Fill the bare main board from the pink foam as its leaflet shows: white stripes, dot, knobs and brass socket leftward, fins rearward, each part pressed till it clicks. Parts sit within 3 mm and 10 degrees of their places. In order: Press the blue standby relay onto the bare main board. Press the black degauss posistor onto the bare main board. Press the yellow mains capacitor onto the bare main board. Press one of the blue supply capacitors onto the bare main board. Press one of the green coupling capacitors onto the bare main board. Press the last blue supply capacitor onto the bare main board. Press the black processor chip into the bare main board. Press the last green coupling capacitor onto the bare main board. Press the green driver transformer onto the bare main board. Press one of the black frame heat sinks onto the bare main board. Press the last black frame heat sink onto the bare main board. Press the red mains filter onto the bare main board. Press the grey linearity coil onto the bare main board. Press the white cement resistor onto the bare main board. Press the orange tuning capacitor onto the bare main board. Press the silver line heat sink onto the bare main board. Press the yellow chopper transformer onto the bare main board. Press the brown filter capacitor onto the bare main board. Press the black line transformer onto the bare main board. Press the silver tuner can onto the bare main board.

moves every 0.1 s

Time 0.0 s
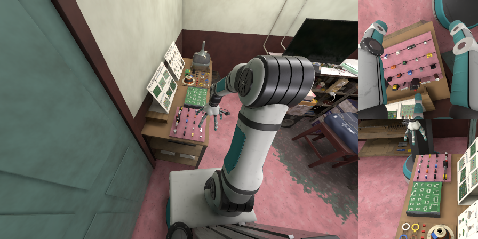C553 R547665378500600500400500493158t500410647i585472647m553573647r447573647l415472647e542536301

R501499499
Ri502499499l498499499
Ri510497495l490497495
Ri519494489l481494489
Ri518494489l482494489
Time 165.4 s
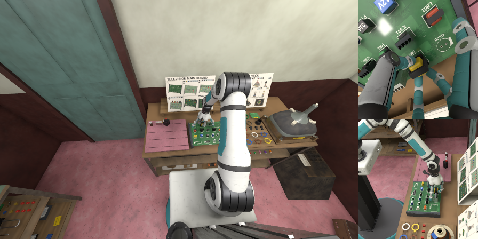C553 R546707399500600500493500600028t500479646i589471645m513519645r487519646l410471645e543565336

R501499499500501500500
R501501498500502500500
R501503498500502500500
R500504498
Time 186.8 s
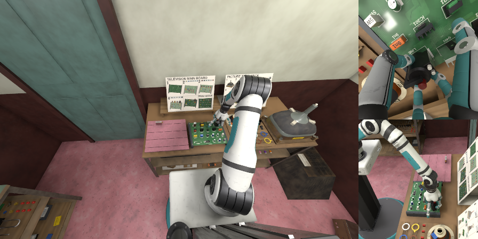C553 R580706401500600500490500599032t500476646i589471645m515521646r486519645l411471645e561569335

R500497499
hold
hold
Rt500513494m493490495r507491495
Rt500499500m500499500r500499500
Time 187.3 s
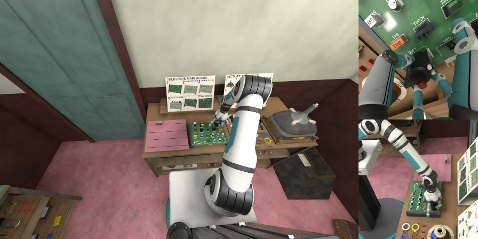C553 R580706400500600500490500599033t500476646i589471645m515521646r486519646l411471645e560568334

R500497499m501500500r500501500
R500496499
R500494499t500500499m500500499r500500499
R500491499m500501499r500500499
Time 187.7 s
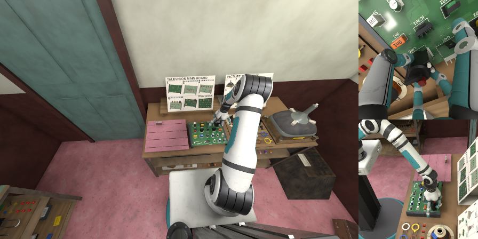C553 R580705400500600500490500599037t500473646i589471645m516523647r485521646l411471645e560567334

R500484499t500496499i502500499m502504499r497504499l498500499
R499477499t500493500i512496493m504506500r495507500l488496494
R499474499i513496492m504504501l487496492
R496476499500498501500i513496492m502502501r497504501l485495490
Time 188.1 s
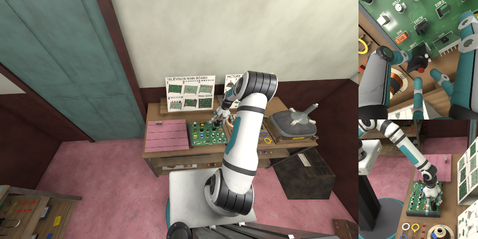C553 R580695401500600500490500599050t500467646i599468639m520527646r481527646l400468639e559562331

R487483499500491501500i511496492l489496492
R477491500500483500500i508497494l490497492
R463496501500475500500i507498494l494498494
R453498501500468500500i505498496l497499497
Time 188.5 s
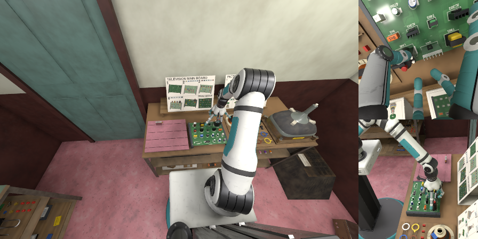C553 R567692401500600500462500592052t500466646i609465632m520528647r480527646l391465633e554559329

R448499501500464500500i504499497
R447500501500463500500
R446500501500463500500i501500499
R446499502500463500500l496499496
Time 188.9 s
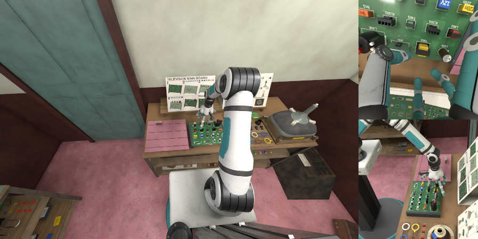C553 R548692402500600500423500564052t500466646i612464630m520528647r480527646l390464632e543557329

R447499502500463501500
R447499501500463501500
R447499501500463501500
R447499501500464500500l498499497
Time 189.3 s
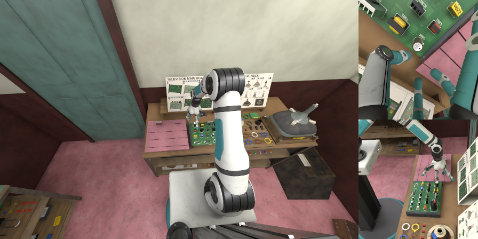C553 R522692403500600500400500508052t500466646i613464629m520528647r480527646l390464632e533558330

R447499501500464500500
R447499502500463501500
R448499501500463501500l498499498
R448499501500463501500l498499498
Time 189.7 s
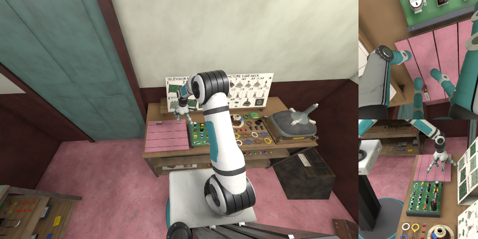C553 R502692404500600500408500461052t500466646i613464629m520528647r480527646l391465633e522561330

R447499502500463501500
R447500502500463501500l496499496
R447500501500463501500
R448501501501463500500
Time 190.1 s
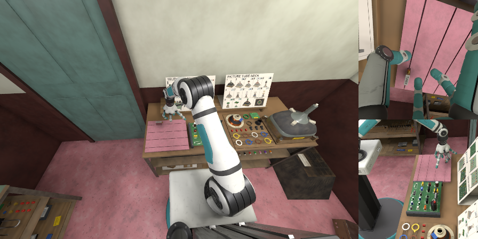C553 R476692405500600499448499415052t500466646i613464629m520528647r480527646l392465633e511567331

R448507501501463500500
R449514502500464501500
R455522501500469501500
R463526501500474501500
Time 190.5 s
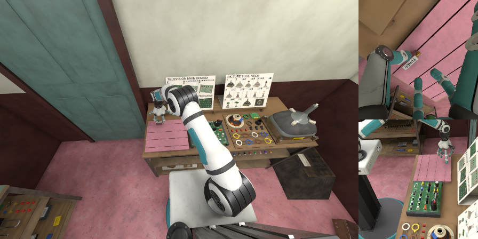C553 R456700406501600499495499400052t500466646i613464629m520528647r480527646l392465633e500578333

R476525500500483501500
R489521500501492501500
R498513499501497501500
R500506499
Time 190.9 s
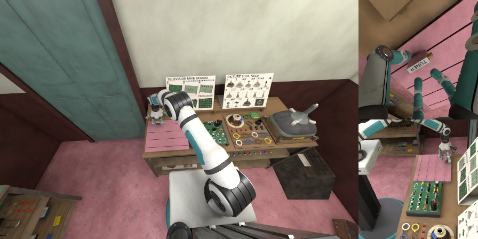C553 R451708406500600500507500400052t500466646i613464629m520528647r480527646l392465633e496587334

hold
hold
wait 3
R503498499
hold
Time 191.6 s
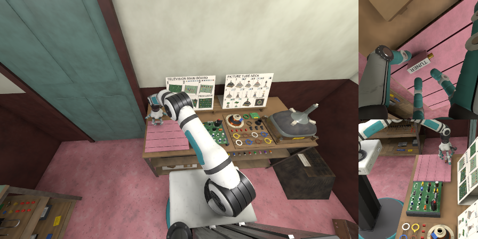C553 R451708406500600500507500400052t500466646i613464629m520528647r480527646l392465633e496587334

hold
hold
R499507499t500501500m499498499r501499500
R498515498t500504500m497495499r503496500
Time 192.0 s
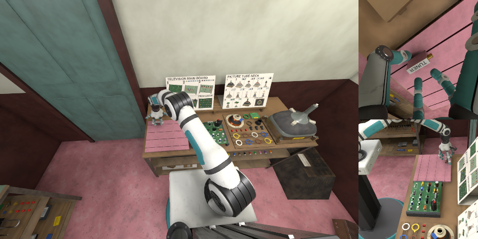C553 R451709406500600500507500400051t500466646i613464629m520527647r480527646l392465633e495588335

R499517498m497496500
R500512499t500504500m498497500r503496500
R501506499t500504500m498497500r503496500
Rt500504500m497496500r503496500
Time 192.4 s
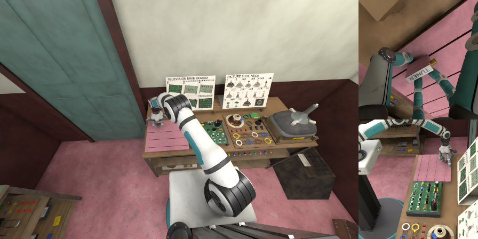C553 R450715405500600500507500400041t500471646i613464629m517523646r483523647l392465633e495592335

Rt500504500r503496500
Rt500504500m497496500r503496500
Rt500504500m497496500r503496500
Rt500504500m497496500r503496500
